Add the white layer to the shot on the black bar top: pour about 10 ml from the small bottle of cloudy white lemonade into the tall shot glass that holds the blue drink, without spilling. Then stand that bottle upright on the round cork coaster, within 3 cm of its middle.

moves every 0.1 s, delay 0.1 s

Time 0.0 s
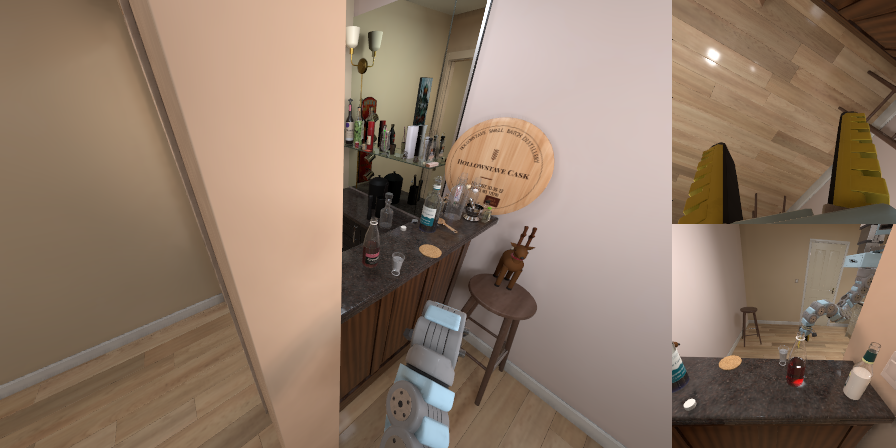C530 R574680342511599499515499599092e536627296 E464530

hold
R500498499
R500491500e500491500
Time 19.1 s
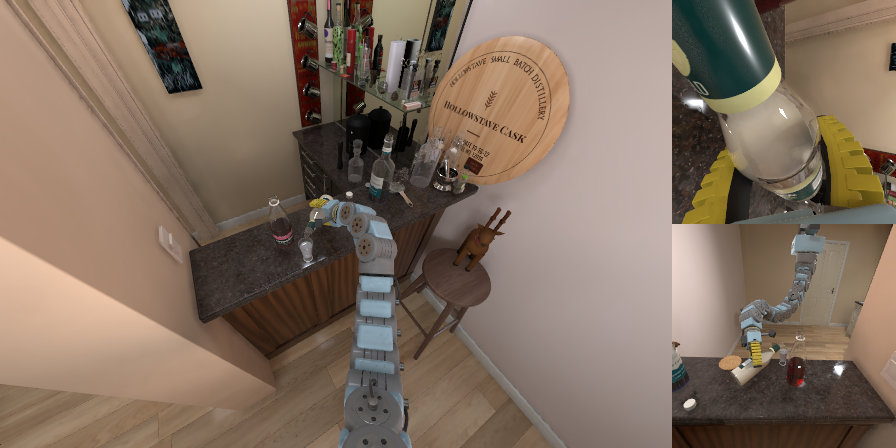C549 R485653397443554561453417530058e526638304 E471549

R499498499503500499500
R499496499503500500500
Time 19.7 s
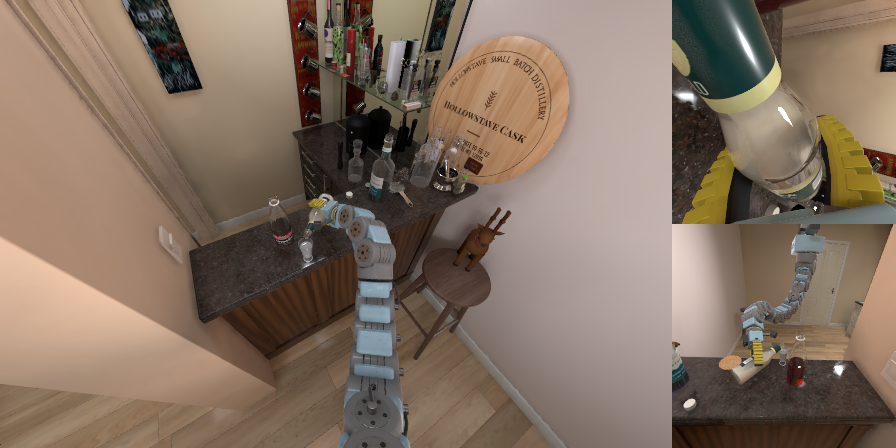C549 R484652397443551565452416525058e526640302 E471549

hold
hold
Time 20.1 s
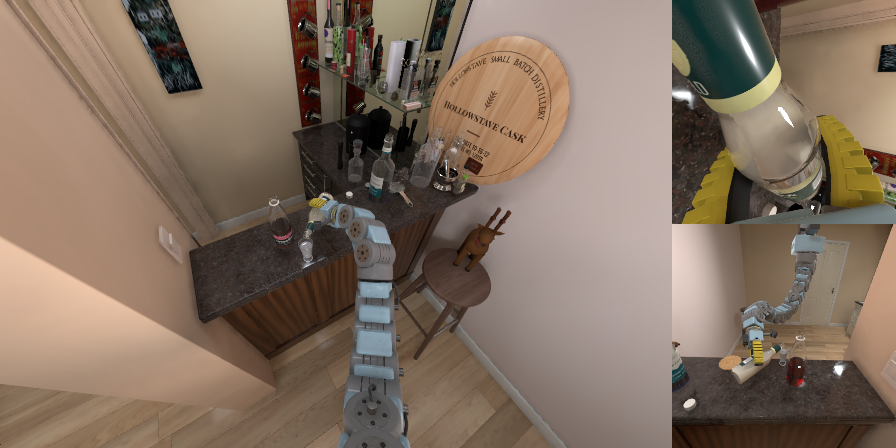C549 R484651397443551565452416524058e526640302 E471549

hold
hold
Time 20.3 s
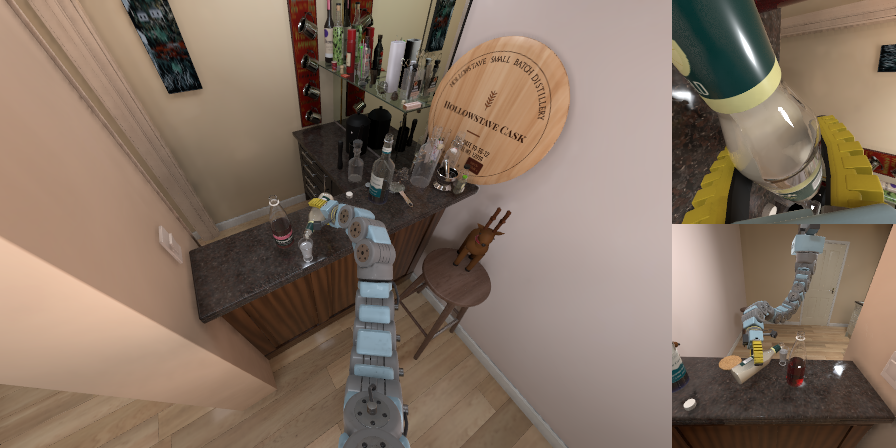C549 R485651397443551565452416524058e526640302 E471549

hold
hold
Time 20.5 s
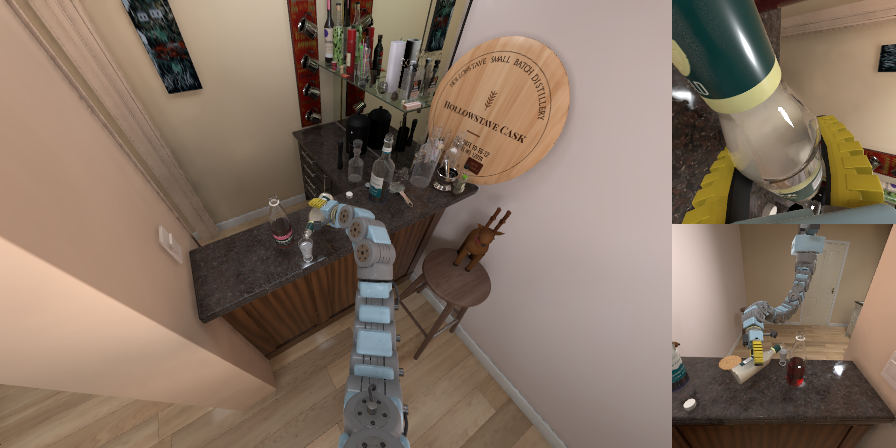C549 R484651397443551565452416524058e526640302 E471549

R500498500
R500498500501500499500
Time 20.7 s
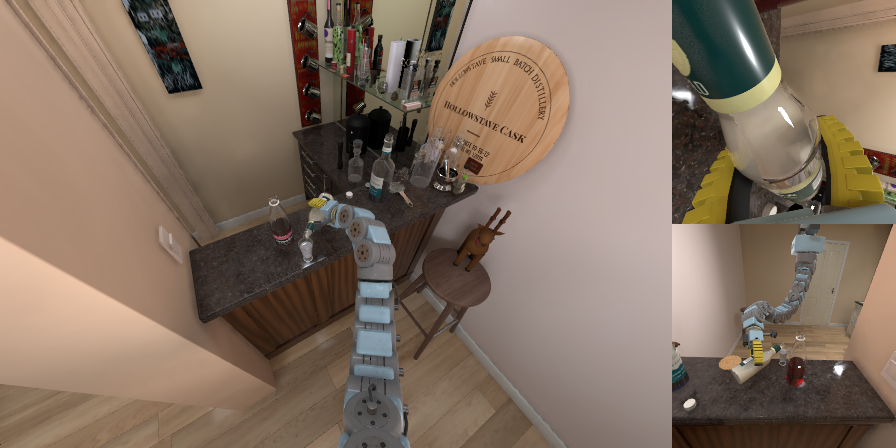C549 R484651397443551565452416524058e526640302 E471549

hold
hold
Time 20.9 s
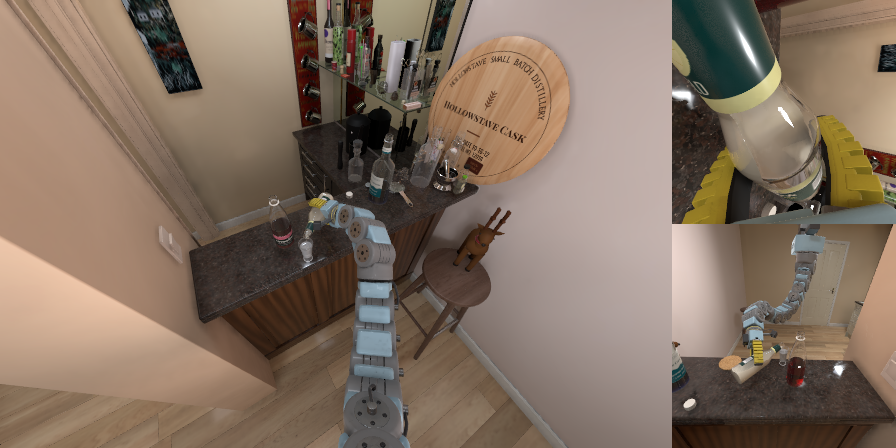C549 R484651397444551565451416524058e526640302 E471549

hold
hold
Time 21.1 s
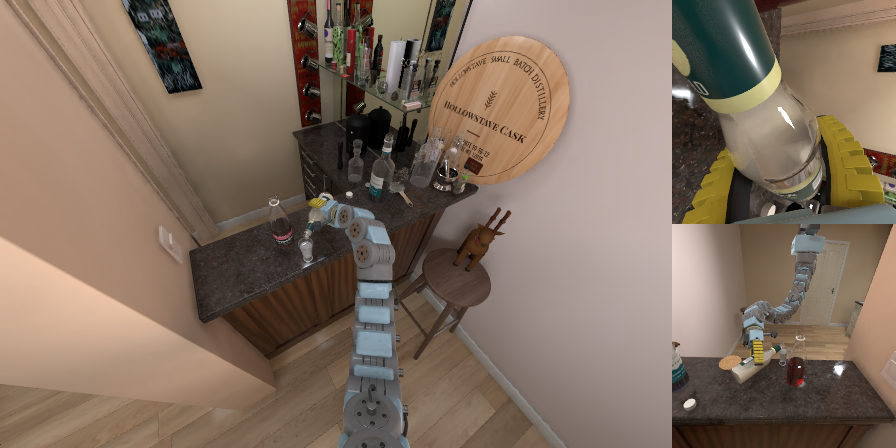C549 R484651397444551565451416524058e526640302 E471549

hold
hold
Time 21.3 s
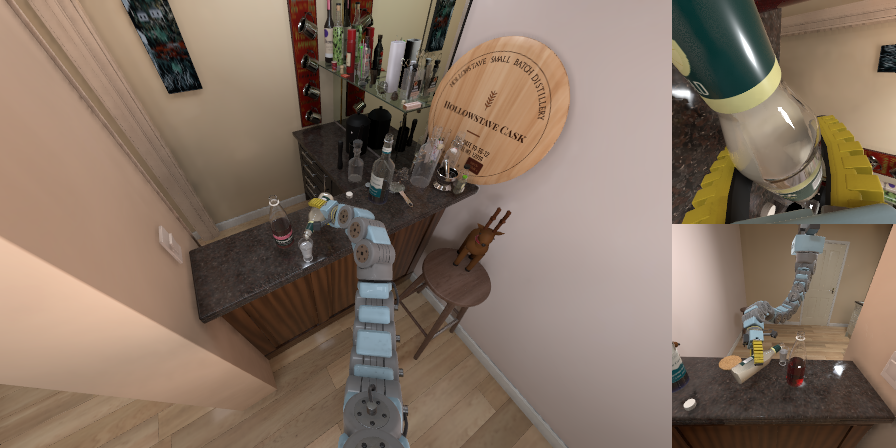C549 R484651397444551565451416524058e526640302 E471549

hold
hold
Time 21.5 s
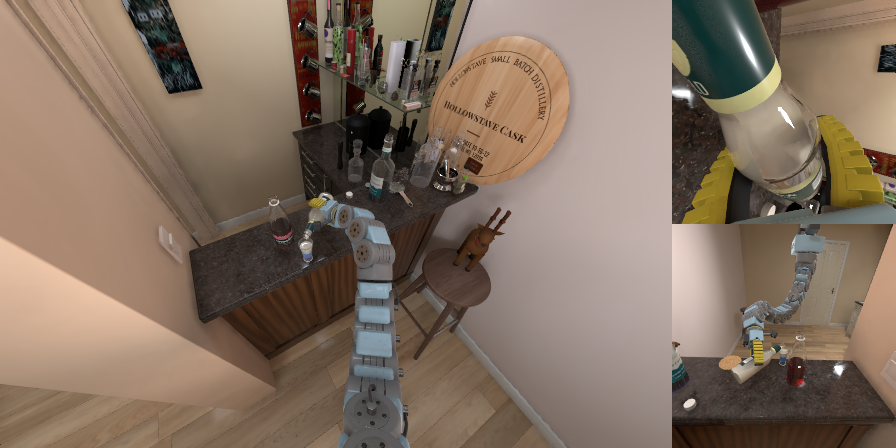C549 R484651397444551565451416524058e526640302 E471549

hold
hold
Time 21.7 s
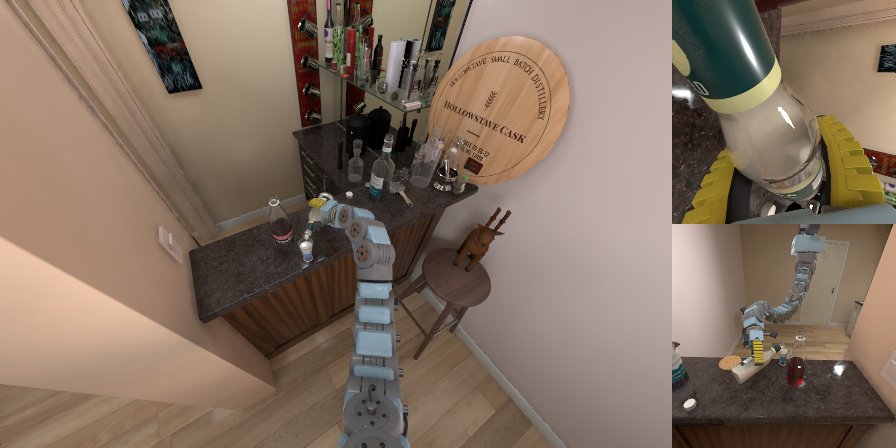C549 R484651397444551565451416524058e526640302 E471549

hold
hold
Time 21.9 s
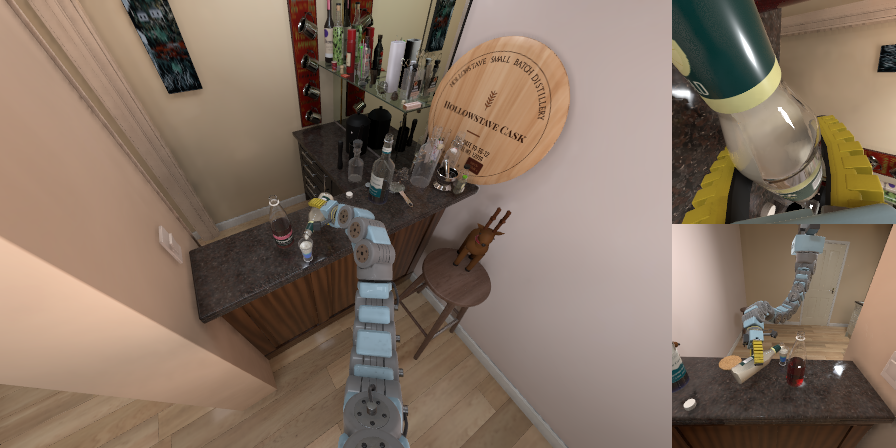C549 R484651397444551565451416524058e526640302 E471549

hold
hold
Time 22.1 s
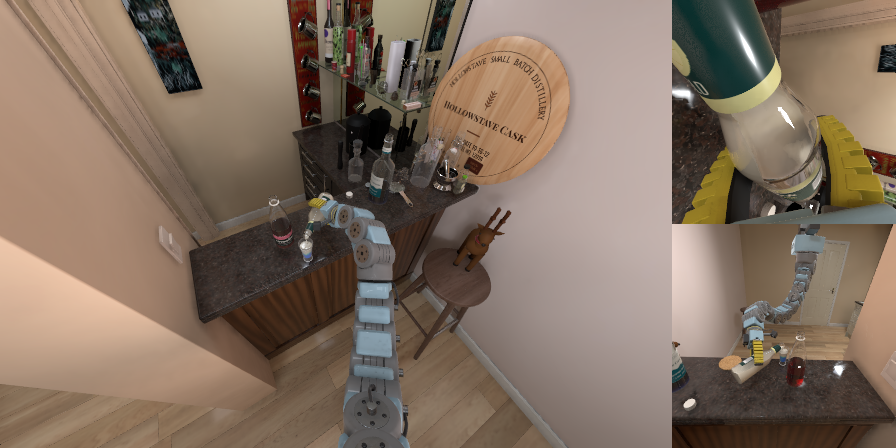C549 R484651397444551565451416524058e526640302 E471549

hold
hold
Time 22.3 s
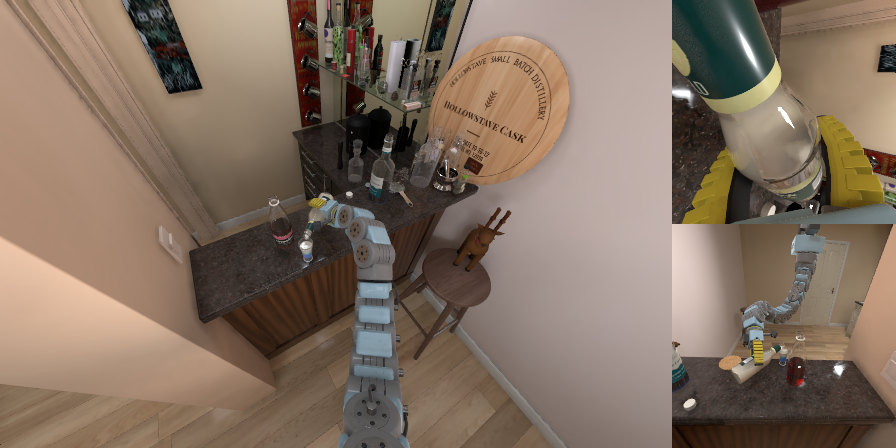C549 R484651397444551565451416524058e526640302 E471549

R500498500
hold
